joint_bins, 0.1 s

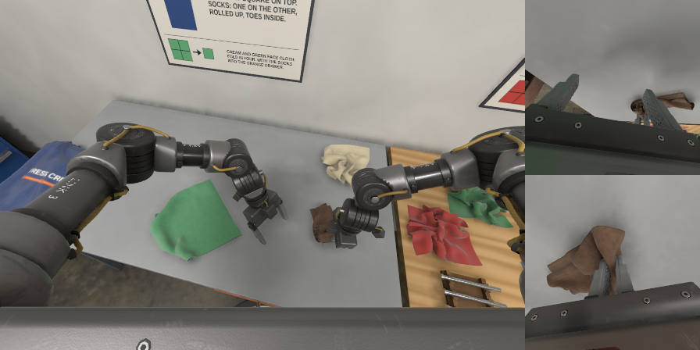R joints 73 34 -121 114 -55 -34 78, 385 -239 849, 11 0 -99, -99 6 -11, 11. L joints 70 7 -106 81 -52 8 31, 400 -36 878, -33 -38 -86, 74 -67 1, 100. Torso joints 876. Base. Head 0 54. Camera 122 0 1562, 58 0 -81, 0 -100 0

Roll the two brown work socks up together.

130 128 126 131 127 129 131 12 128 128 128 128 128 128 128 231 128 128 128 128 128 128
